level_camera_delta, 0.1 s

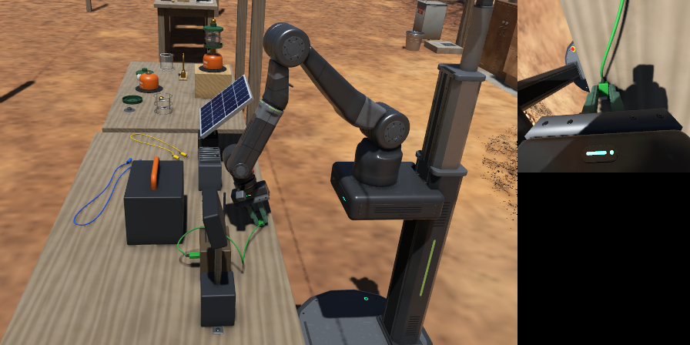R 54 845 1347, 38 92 -1, -92 38 4, 20. Base. Camera 864, 3 45 89, 100 -6 0

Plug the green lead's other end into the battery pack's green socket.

R503500500500499505501 B500500500
